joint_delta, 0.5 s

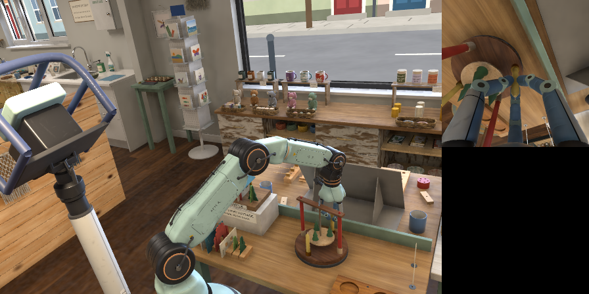R joints 117 54 66 8 63 31, -307 -573 107, 1 0 -100, -88 -48 0, 7, tips 0 -12 145, 10 6 146, -10 6 145. Torso joints 282. Base. Camera -688 543 987, 55 -72 -42, -82 -55 -14

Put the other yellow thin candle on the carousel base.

R499505502501493500493t500499500i499500500m501500500
